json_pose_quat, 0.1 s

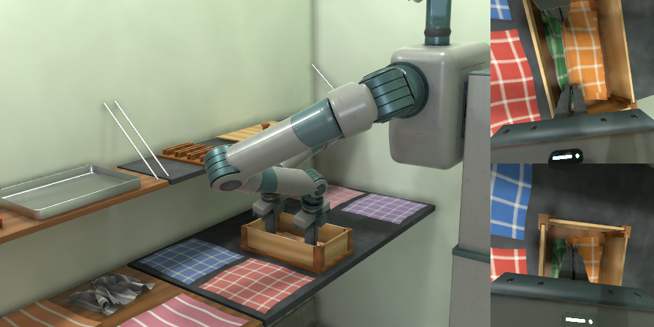R 589 26 41, 21 -25 -95, -7 -97 24, 2. L 417 40 42, 19 -25 -95, -7 -97 24, 7. Base. Camera -551 1476 816, 63 -73 -27, -77 -64 -4
{"right": {"position": [0.589, 0.026, 0.041], "rotation": [0.124, 0.986, -0.024, 0.108], "gripper": 0.002}, "left": {"position": [0.417, 0.040, 0.042], "rotation": [0.124, 0.987, -0.024, 0.100], "gripper": 0.007}, "base": [0.000, 0.000, 0.000]}

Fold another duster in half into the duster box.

{"right": {"position": [0.587, 0.024, 0.041], "gripper": 0.004}, "left": {"position": [0.416, 0.039, 0.042], "gripper": 0.005}}
